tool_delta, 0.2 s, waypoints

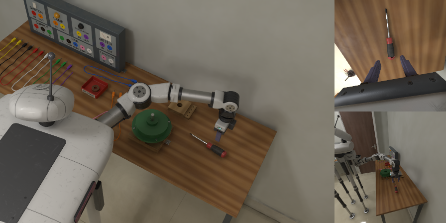R 353 1426 1026, 1 100 0, 51 0 86, 54. Base. Camera 1569, 6 78 62, 100 -8 0

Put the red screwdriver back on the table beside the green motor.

done
